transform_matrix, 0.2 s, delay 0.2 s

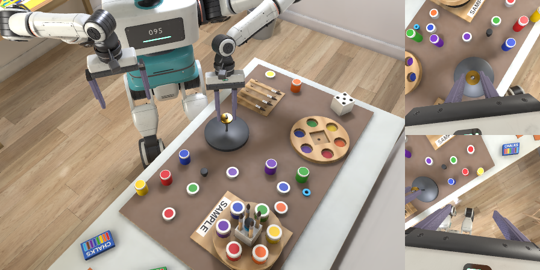R 419 -136 1056, 0 0 -100, 0 -100 0, 128. L 419 182 871, 34 -6 -94, -18 -98 0, 43. Base. Camera 1188 -25 1790, -61 9 -79, 22 97 -6
right matrix: 1.000 -0.001 0.000 0.419 -0.001 -1.000 0.000 -0.136 0.000 0.000 -1.000 1.056; gripper: 0.128
left matrix: 0.924 -0.182 0.336 0.419 -0.172 -0.983 -0.061 0.182 0.341 -0.002 -0.940 0.871; gripper: 0.043
base: 0.000 0.000 0.000

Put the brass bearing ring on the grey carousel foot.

right matrix: 1.000 -0.001 -0.001 0.419 -0.001 -1.000 0.000 -0.136 -0.001 0.000 -1.000 1.055
left matrix: 0.924 -0.182 0.336 0.419 -0.171 -0.983 -0.062 0.181 0.341 -0.001 -0.940 0.811; gripper: 0.033
